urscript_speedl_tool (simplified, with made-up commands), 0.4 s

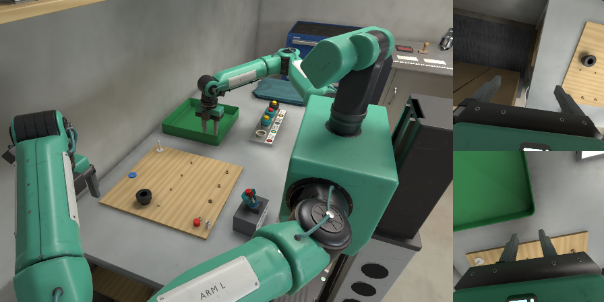R -57 664 1028, 2 100 0, 92 -2 -38, 41. L -325 488 421, -1 100 0, 35 0 94, 110. Camera 767, 1 60 80, 100 -2 0

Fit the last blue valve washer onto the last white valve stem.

right: speedl(in_tool([-0.197, -0.138, -0.002, 0.00, 0.00, 0.00]), a=5)
right: rq_move(159)
left: speedl(in_tool([0.000, -0.001, 0.000, 0.00, 0.00, 0.00]), a=5)
left: rq_move(0)
